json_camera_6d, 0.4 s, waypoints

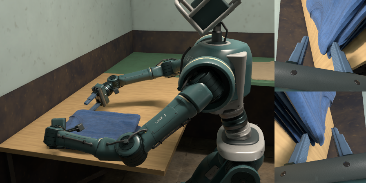R -236 75 1669, -55 59 -59, -22 -78 -58, 45. L -298 158 1386, -6 2 100, 5 100 -2, 45. Base. Camera 1489, -3 -94 -33
{"right": {"position": [-0.236, 0.075, 1.669], "rotation": [0.808, 0.189, -0.558, -0.219, -0.783, -0.582], "gripper": 0.045}, "left": {"position": [-0.298, 0.158, 1.386], "rotation": [0.997, -0.046, 0.056, 0.047, 0.999, -0.020], "gripper": 0.045}, "base": [0.000, 0.000, 0.000]}

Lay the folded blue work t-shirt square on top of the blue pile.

{"right": {"position": [-0.238, 0.079, 1.661], "rotation": [0.808, 0.187, -0.558, -0.219, -0.784, -0.580], "gripper": 0.045}, "left": {"position": [-0.297, 0.167, 1.391], "rotation": [0.997, -0.046, 0.055, 0.047, 0.999, -0.019], "gripper": 0.045}, "base": [0.000, 0.000, 0.000]}
